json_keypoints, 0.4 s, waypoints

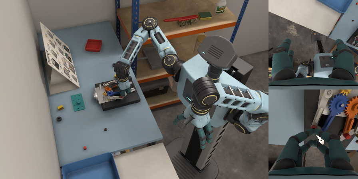R 256 -412 84, -7 2 -100, -26 -97 0, 0, tips 18 -5 131, 19 8 131, -19 6 131, -19 -5 132. L 412 168 532, 0 0 -100, 0 -100 0, 112, tips 19 66 131, 19 -66 131, -19 -66 131, -19 66 131. Base. Camera 927 424 1375, -43 -48 -76, -76 65 2
{"right": {"points": [264.5, -414.6, 203.7, 258.3, -402.8, 84.0, 253.1, -422.1, 84.0], "thumb": [18.5, -4.8, 130.9], "index": [18.6, 8.2, 130.9], "middle": [-18.6, 6.3, 131.4], "ring": [-18.6, -5.3, 131.8]}, "left": {"points": [412.0, 168.5, 651.9, 411.9, 102.5, 532.0, 411.7, 234.2, 531.8], "thumb": [18.6, 66.1, 131.0], "index": [18.6, -66.1, 131.0], "middle": [-18.6, -66.1, 131.0], "ring": [-18.6, 66.1, 131.0]}, "base": [0.0, 0.0, 0.000]}

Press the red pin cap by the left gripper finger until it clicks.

{"right": {"points": [277.7, -416.2, 214.9, 275.2, -402.1, 95.4, 262.4, -417.5, 95.5], "thumb": [18.4, 0.0, 129.2], "index": [18.6, 0.6, 128.3], "middle": [-18.6, -1.9, 127.7], "ring": [-18.6, 3.2, 127.9]}, "left": {"points": [411.8, 166.2, 652.5, 411.6, 100.4, 532.5, 411.4, 232.1, 532.6]}}
